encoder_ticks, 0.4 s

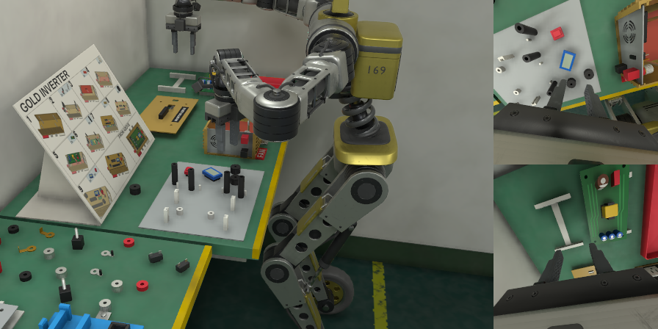R joints 91 50 -86 68 89 -95 -66, 536 -367 138, 0 0 -100, -99 10 0, 50. L joints 77 72 -78 140 88 -92 -148, 287 241 99, 0 -1 -100, -57 -82 1, 35. Torso joints 366. Base. Camera 104 1457 710, 10 -87 -48, -99 -13 3
3087,2617,1069,2821,3061,970,1294,50,2929,2872,1155,3639,3044,1000,370,35,366,0,0,2048

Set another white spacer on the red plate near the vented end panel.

3087,2616,1069,2821,3060,970,1294,50,2874,3107,1159,3538,3042,1081,269,35,366,0,0,2048
